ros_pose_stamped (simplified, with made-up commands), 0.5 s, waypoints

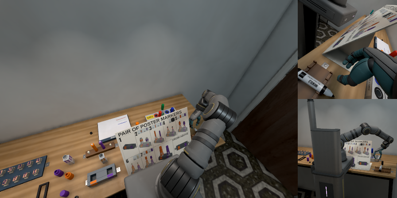R 298 -315 102, -29 -4 -96, 1 100 -4, 28, tips 13 19 104, 20 60 106, 5 59 106. Base. Camera 16 127 762, 67 -27 -69, -38 -93 0
pose: {position: {x: 0.2983, y: -0.3146, z: 0.1024}, orientation: {x: -0.011, y: -0.989, z: 0.021, w: 0.147}}
gripper: {position: 0.0281}
thumb: {thumb_x: 0.0125, thumb_y: 0.0188, thumb_z: 0.1042}
index: {index_x: 0.0202, index_y: 0.0597, index_z: 0.1055}
middle: {middle_x: 0.0054, middle_y: 0.0594, middle_z: 0.1056}
base: {forward: 0.0000, left: 0.0000, turn_left: 0.000}

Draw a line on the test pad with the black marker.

pose: {position: {x: 0.2551, y: -0.3533, z: 0.0675}, orientation: {x: -0.010, y: -0.987, z: 0.022, w: 0.156}}
gripper: {position: 0.0285}
thumb: {thumb_x: 0.0126, thumb_y: 0.0185, thumb_z: 0.1042}
index: {index_x: 0.0199, index_y: 0.0602, index_z: 0.1055}
middle: {middle_x: 0.0055, middle_y: 0.0595, middle_z: 0.1056}
base: {forward: 0.0000, left: -0.0001, turn_left: 0.000}
